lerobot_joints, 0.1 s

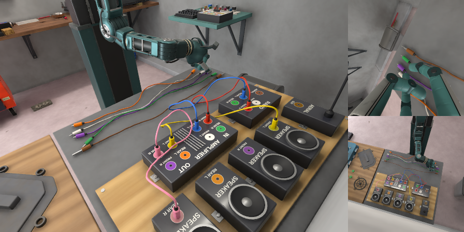R joints -14 -12 98 80 -73 89, 305 257 58, 3 64 -77, -3 -77 -64, 25, tips 0 30 106, 14 8 152, -14 8 152. Torso joints 747. Base. Camera 851 -366 436, -63 48 -61, 65 76 -8
{"j1.pos": -14.2, "j2.pos": -11.9, "j3.pos": 98.5, "j4.pos": 80.4, "j5.pos": -73.1, "j6.pos": 89.4, "grip.pos": 17, "thumb_x.pos": 0.0, "thumb_y.pos": 29.5, "thumb_z.pos": 106.4, "index_x.pos": 14.4, "index_y.pos": 8.3, "index_z.pos": 152.0, "middle_x.pos": -14.1, "middle_y.pos": 8.2, "middle_z.pos": 152.1, "t1.pos": 747.4, "forward.pos": 0.0, "left.pos": 0.0, "turn_left.pos": 0.0}

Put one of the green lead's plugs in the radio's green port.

{"j1.pos": -18.0, "j2.pos": -10.6, "j3.pos": 94.6, "j4.pos": 81.6, "j5.pos": -68.7, "j6.pos": 87.3, "grip.pos": 17, "thumb_x.pos": 0.0, "thumb_y.pos": 29.5, "thumb_z.pos": 106.1, "index_x.pos": 14.4, "index_y.pos": 8.0, "index_z.pos": 152.1, "middle_x.pos": -14.0, "middle_y.pos": 7.6, "middle_z.pos": 151.8, "t1.pos": 747.4, "forward.pos": -0.1, "left.pos": 0.0, "turn_left.pos": 0.0}
